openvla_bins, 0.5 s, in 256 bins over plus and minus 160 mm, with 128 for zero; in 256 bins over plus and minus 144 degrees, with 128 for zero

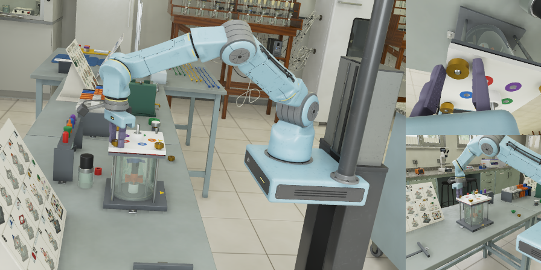R -252 10 1361, -12 95 29, -61 -30 73, 38. Base. Camera 1421, 12 -95 -29

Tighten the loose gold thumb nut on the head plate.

130 129 125 129 124 127 63 128 128 128
